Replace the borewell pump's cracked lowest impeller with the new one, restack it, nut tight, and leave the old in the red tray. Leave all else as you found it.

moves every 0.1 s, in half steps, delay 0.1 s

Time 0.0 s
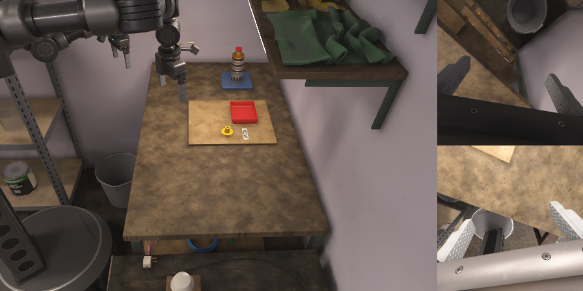C543 R467670493500600500564500424110e460578437 L397703596500600500436500577110e334666556

hold
B500500494
B500500479
R500500498 B500500461
R503500492 L503498494 B500500450
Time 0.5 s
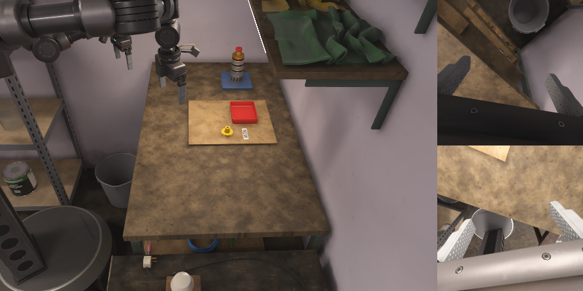C543 R468670485500600500560500420110e458578429 L403703592500600500440500580110e339666555

B500500451
B500500464
R498498504 B500500483
B502500493
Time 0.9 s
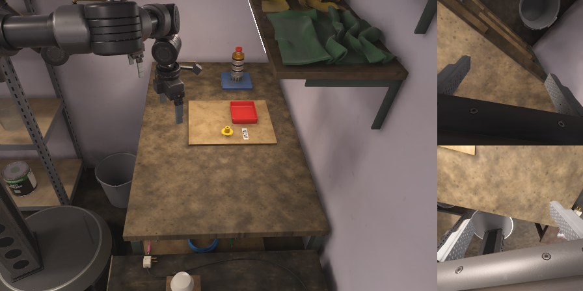C543 R469670465500600501551501414110e452578412 L417702579500600500449499586110e348666551

R495498514 L495502512 B505500489
B509500476
R505504494 L504500496 B513500465
B517499455
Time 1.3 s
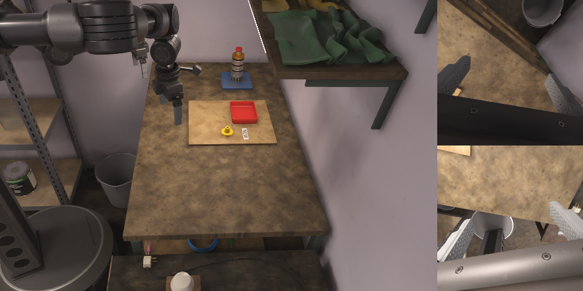C543 R471670460500600500546500411110e452578406 L425703576500600500454501589110e356666550

L507500493 B520499447
R500500498 B523499440
L500500502 B526498434
B528498427
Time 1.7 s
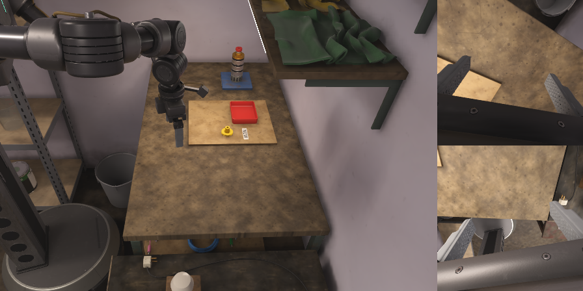C543 R475670435500600500529500404110e447578386 L451703558500600500471500596110e378666545

B529498425
R501502494 L501500494 B530498421
B531498419
B531497418
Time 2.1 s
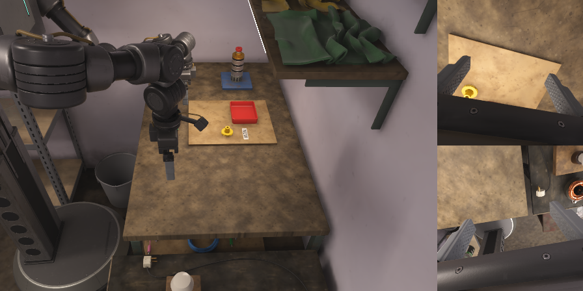C543 R474670402500600500507500400110e435578362 L480703527500600500494500600110e405666533

B531497419
B530498423
B528498428
B526498430
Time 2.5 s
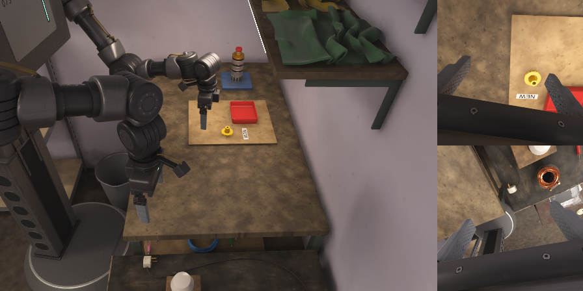C543 R466670372500600500483500401110e419578341 L500703492500600500517500599110e429666515

B525498434
R498498500 B522498443
L500498502 B519499451
B515499461
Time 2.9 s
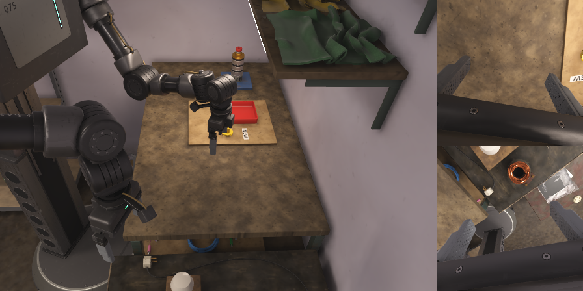C543 R455670350500600500466500406110e403578328 L509703462500600500534500594110e444666497

L499498506 B512499469
R502498504 B508499479
L498500504 B504499489
R502498504 L500500504
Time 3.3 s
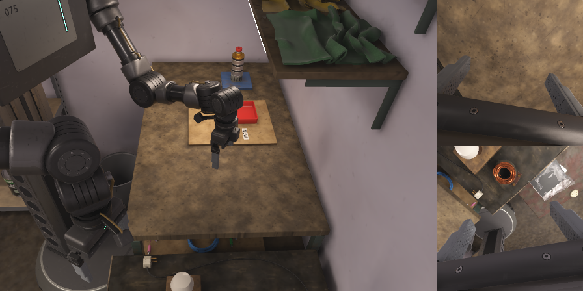C543 R451670342500600500460500408110e397578325 L512703451500600500540500592110e448666490

R500498504
hold
hold
hold
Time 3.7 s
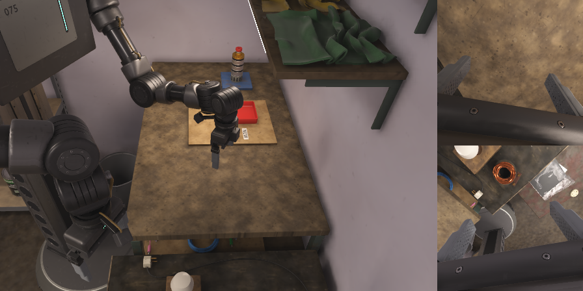C543 R450670343500600500460500408110e397578325 L512702452500600500540500592110e448666490

hold
hold
hold
L502500504500500500460 B500500500
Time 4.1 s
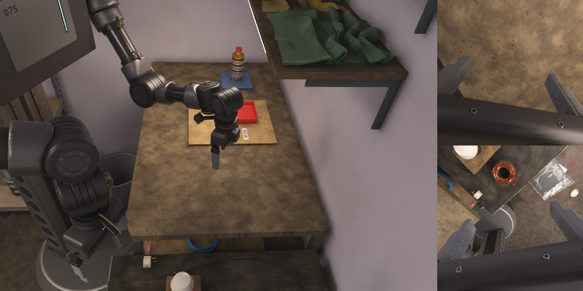C543 R450670343500600500460500408110e397578325 L512703452500600500540500592110e448666490

L509504511500498498460
L522508524498496498460
L539514548496490496460
L557520570497486492460
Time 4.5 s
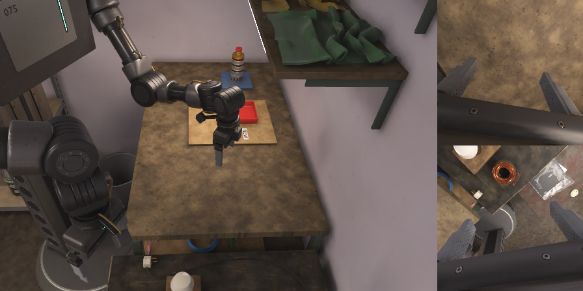C543 R450670342500600500460500408110e397578325 L516704456502600499537500593079e450666493

L569526586497484490467
L573528590497484490500
L572526594499486490500
L568522596499490490500
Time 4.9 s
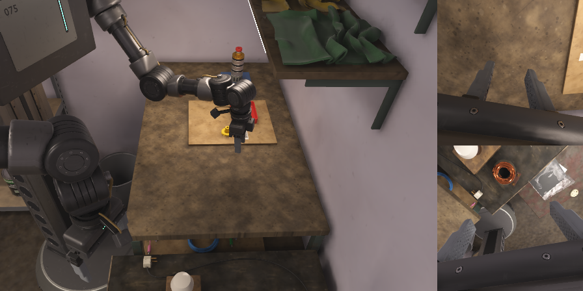C543 R450670343500600500460500408110e397578325 L531710474508600498527500596046e456666504

L562516599499496490500
L555512606501502492500
L545508611503510494500
L536502614503516494500
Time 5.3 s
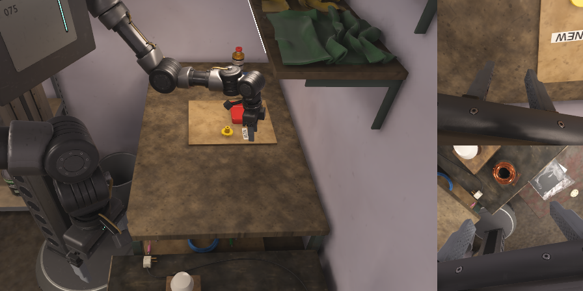C543 R450670343500600500460500408110e397578325 L542712496514599498528498596046e461665515

L524496617504524496500
L514490616506530499500
L506486617506536501500
L498482618506542503500
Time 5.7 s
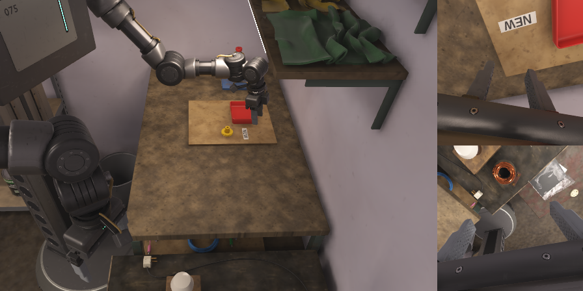C543 R450670343500600500460500408110e397578325 L546711520515599498547495588046e463664525

L490476616506546503500
L484472617508550503500
L482472615508552503500
L482472615506552505500
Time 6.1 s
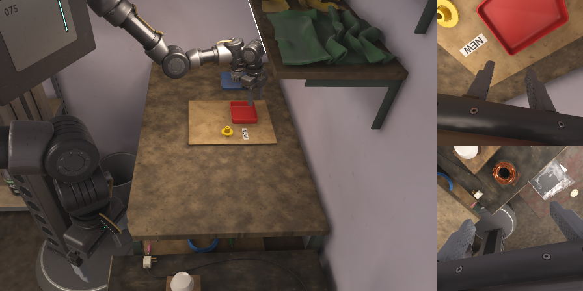C543 R450670343500600500460500408110e397578325 L544707540513599498571492570046e465662531

L482472615506552505500e527466553
L482472615506552505500
L482472617506552505500
L482472615506550505500
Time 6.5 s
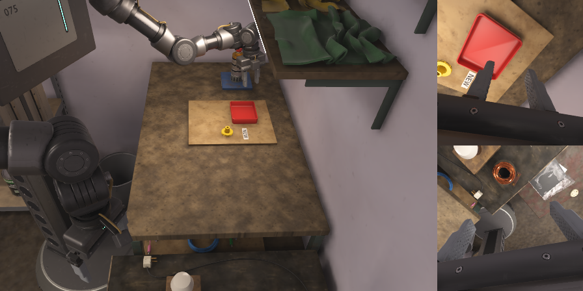C543 R450670343500600500460500408110e397578325 L540700567508600497593493535046e470654546

L482470615506550505500
L482470617506552505500
L480472615504552504500
L482472615504552504500
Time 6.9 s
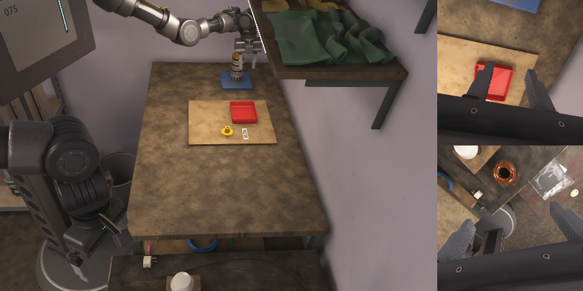C543 R450670343500600500460500408110e397578325 L536695590505600498600495499046e472643565

L482470615504552502500
L482470615504550502500
L483472607502548502500
L486476597502544504500
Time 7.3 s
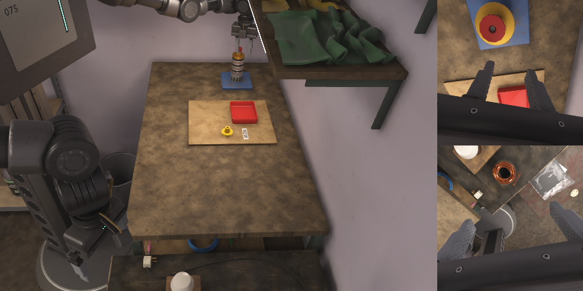C543 R450670343500600500460500408110e397578325 L533689614501600499593498464046e470626583

L488482571502532502500
L493488548502522500500
L500494520
L501498506502504500500
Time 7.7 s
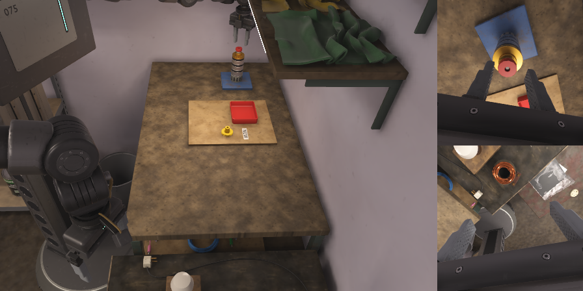C543 R450670343500600500460500408110e397578325 L531686625500600499586499449046e469617588

hold
hold
hold
hold
L497508494
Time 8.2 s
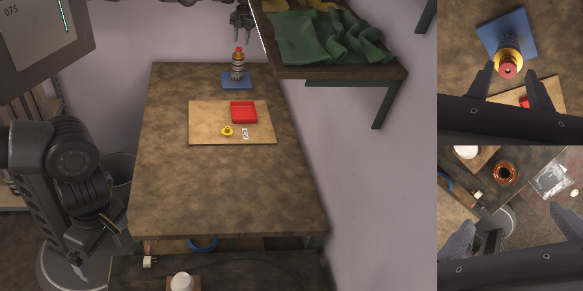C543 R450670343500600500460500408110e397578325 L531686625500600500586500448046e469617588

L493516487
L492526485
L491532489
L495532493
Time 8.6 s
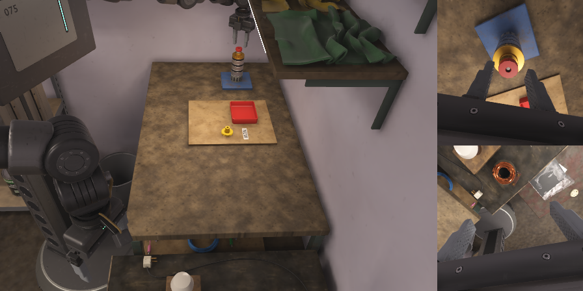C543 R450670343500600500460500408110e397578325 L530690622500600500586500448046e468621587

L498526498
hold
hold
L498500500
